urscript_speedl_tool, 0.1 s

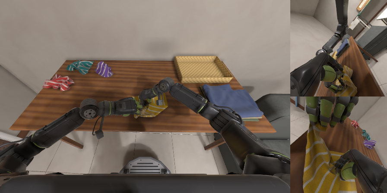R 1 575 381, -1 100 -1, -98 -1 22, 0, tips 15 42 122, 21 55 125, 4 55 124, -12 51 122, -28 54 109. L -37 471 264, 42 85 30, -89 46 -6, 0, tips 14 -42 124, 23 -53 126, 4 -52 124, -12 -47 121, -28 -49 109. Base. Head 0 52. Camera 1352, 0 79 62, 100 0 0

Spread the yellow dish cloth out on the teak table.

speedl(in_tool([-0.001, -0.027, -0.062, -0.07, 0.04, 0.14]), a=5) # right
rq_move(255) # right
set_thumb([0.000, 0.000, 0.000]) # right
set_index([0.000, 0.000, 0.000]) # right
set_middle([0.000, 0.000, 0.000]) # right
set_ring([0.000, 0.000, 0.000]) # right
set_little([0.000, 0.000, 0.000]) # right
speedl(in_tool([0.000, 0.000, 0.000, 0.00, 0.00, 0.00]), a=5) # left
rq_move(255) # left
set_thumb([0.000, 0.000, 0.000]) # left
set_index([0.000, 0.000, 0.000]) # left
set_middle([0.000, 0.000, 0.000]) # left
set_ring([0.000, 0.000, 0.000]) # left
set_little([0.000, 0.000, 0.000]) # left
set_base([0.000, 0.000, 0.00])
set_head([0.00, 0.00])
